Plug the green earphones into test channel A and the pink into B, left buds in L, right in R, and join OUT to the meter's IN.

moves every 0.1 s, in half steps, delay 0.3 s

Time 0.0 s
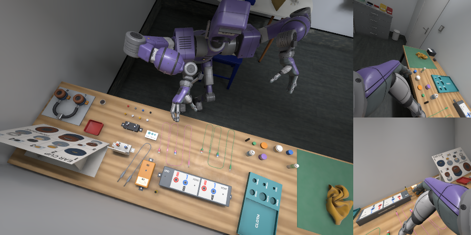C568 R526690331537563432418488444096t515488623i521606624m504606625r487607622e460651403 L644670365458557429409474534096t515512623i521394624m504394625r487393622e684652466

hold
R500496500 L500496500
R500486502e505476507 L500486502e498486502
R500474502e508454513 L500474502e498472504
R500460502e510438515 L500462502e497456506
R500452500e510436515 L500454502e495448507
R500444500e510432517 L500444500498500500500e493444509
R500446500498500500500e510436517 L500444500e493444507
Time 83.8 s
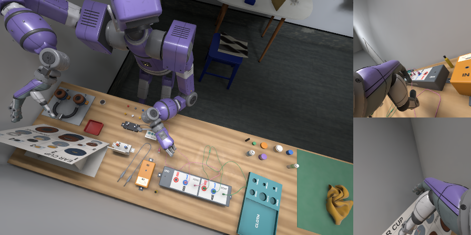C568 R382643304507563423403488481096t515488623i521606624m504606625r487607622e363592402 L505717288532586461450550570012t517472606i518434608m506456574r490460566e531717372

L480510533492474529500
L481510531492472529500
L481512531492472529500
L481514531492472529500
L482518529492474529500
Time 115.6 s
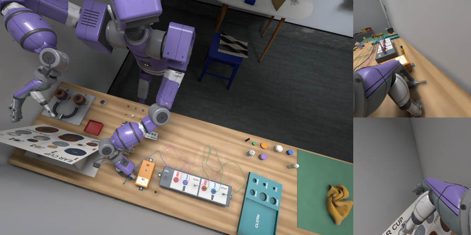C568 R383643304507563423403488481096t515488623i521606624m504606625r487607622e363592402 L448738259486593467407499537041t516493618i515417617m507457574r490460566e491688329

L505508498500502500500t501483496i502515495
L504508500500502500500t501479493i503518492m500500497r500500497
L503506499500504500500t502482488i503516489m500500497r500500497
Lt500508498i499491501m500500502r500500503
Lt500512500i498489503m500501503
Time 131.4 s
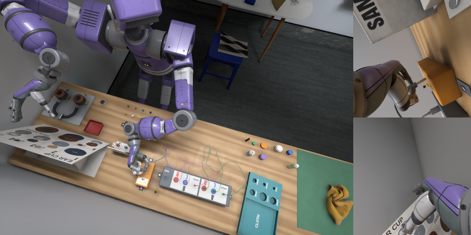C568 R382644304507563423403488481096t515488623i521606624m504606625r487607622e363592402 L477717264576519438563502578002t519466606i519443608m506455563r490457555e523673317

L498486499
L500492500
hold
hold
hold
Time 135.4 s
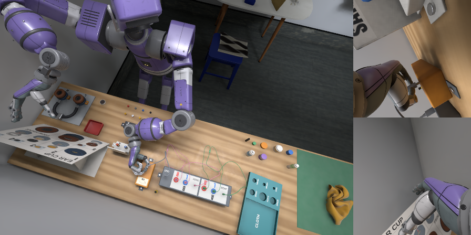C568 R382643304507563423403488481096t515488623i521606624m504606625r487607622e362592402 L477722264577518439563496578001t517465606i518443608m506455563r490457556e521676318

L501518503
L501520503
L501522503t504478486i505522484
L501520503
L501516503503500499500
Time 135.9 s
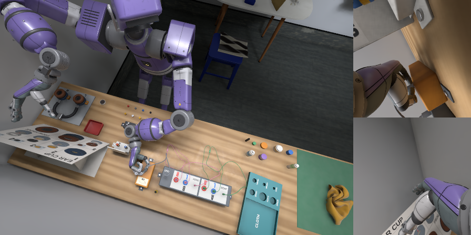C568 R382643304507563422403488481096t515488623i521606624m504606625r487607622e363592402 L477725264577518439563496578001t516465606i518443608m506455563r490457556e520677318

L501512503
hold
hold
hold
L501508503t503488494i503512493
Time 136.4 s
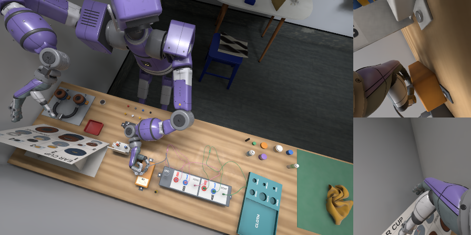C568 R382643304507563423403488481096t515488623i521606624m504606625r487607622e363592402 L477725264577519439563497578001t515465606i518443609m506455563r490457556e520677318

L501502503t500501500i500501500
L501500503i500499500
L499500502t500502500i500499500
L499498504t500502500i500499499
L493494506t500503500i500498499
L487484510t501508501i499490498m500501504r500502504
L481474516502500501500t501509500i499488498m500502507r500501505
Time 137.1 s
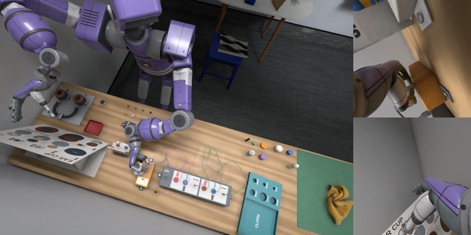C568 R382643304507563423403488481096t515488623i521606624m504606625r487607622e362592402 L477725264577519439563496578004t515466606i518441609m506455563r490457556e520677318

L472462526508502507500t502505500i499492500m500502507r500501505
L467452534515506517500m500500506r500501505e509474489
L467444538521508523500t501500500i500501501m500499504r500501504e520468487
L472442538526508526500i500501500m500499503r500501504e526468489
L476440538527510528500e531472493
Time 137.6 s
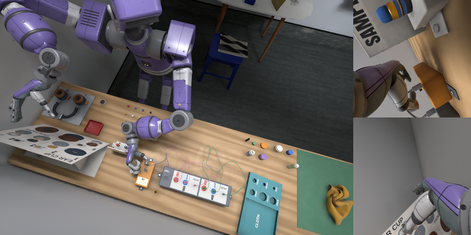C568 R382643304507563423403488481096t515488623i521606624m504606625r487607622e362592402 L473721268576522439563495577018t516476606i517430607m506457569r490458561e519675318

L479438537527510528500m500500501e533472494
L482440534527510528500e532474496
L486440529527508528500e534472496
L493448519526508528500e537476500
L496458509523508524500
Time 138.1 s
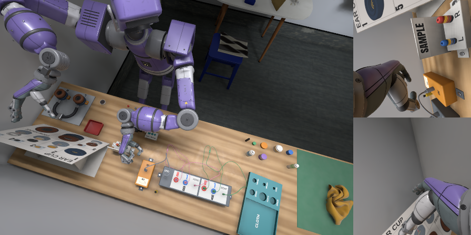C568 R382643304508563423403488481096t515488623i521606624m504606625r487607622e362592402 L465707278562551441571495570018t517476606i517430608m506456574r490459566e526667315

L500474504516506515500
L499486502509504510500
hold
L500500500
hold
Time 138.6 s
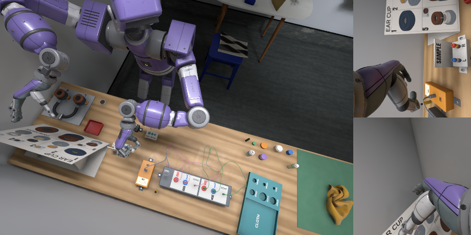C568 R383643304507563423403488481096t515488623i521606624m504606625r487607622e362592402 L463695283545574450577497564018t517476606i517430608m506457574r490459566e534662315

hold
hold
hold
hold
hold
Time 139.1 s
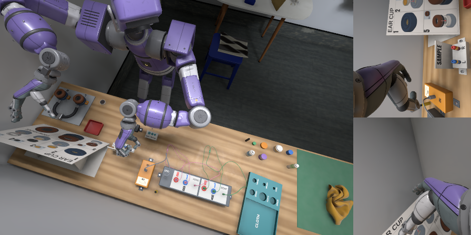C568 R382643304507563423403488481096t515488623i521606624m504606625r487607622e362592402 L463695283543575450577497563018t517476606i517430608m506457574r490459566e535662315

hold
hold
hold
hold
hold
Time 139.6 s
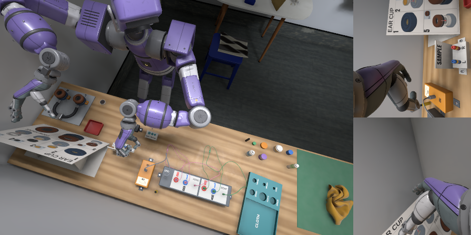C568 R382643304507563423403488481096t515488623i521606624m504606625r487607622e363592402 L463695283543575450577497563018t517476606i517430608m506457574r490459566e535662315

done
